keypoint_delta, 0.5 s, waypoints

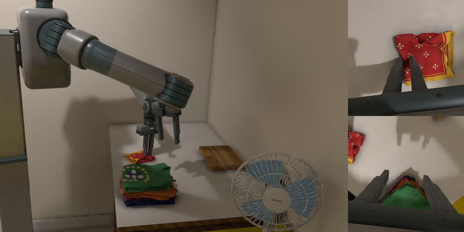R 9 567 1378, 14 99 3, 78 -9 -62, 80. L -98 744 1589, -4 100 -3, -82 -5 -57, 16. Base. Camera 1539, 2 32 95, 100 -5 0

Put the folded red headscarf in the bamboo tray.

R500500500500500501500500500 L497500497505500504493500496 B500500500
